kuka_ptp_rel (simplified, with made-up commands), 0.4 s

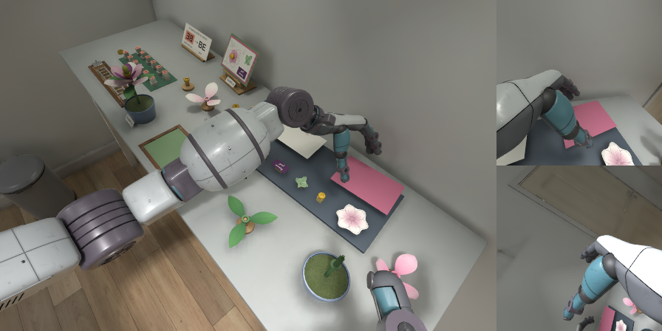R joints 66 24 -47 131 -18 -75 143, 707 38 1285, 70 71 7, 71 -71 1, 119, tips 21 -14 152, 30 130 154, 6 130 155. L joints 70 23 -8 58 51 -57 15, 1002 336 955, 21 -59 -78, -97 -24 -8, 104, tips 21 4 154, 30 -120 155, 6 -121 155. Torso joints 486. Camera 557 100 1473, 28 54 -79, 89 -45 1

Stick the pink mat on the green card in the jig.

R: PTP_REL {A1 -0.04, A2 0.09, A3 0.08, A4 -0.08, A5 0.08, A6 0.14, A7 0.07}
L: PTP_REL {A1 0.13, A2 -0.08, A3 -0.05, A4 -0.31, A5 -0.03, A6 0.10, A7 -0.13}
L: GRIP(104.1)
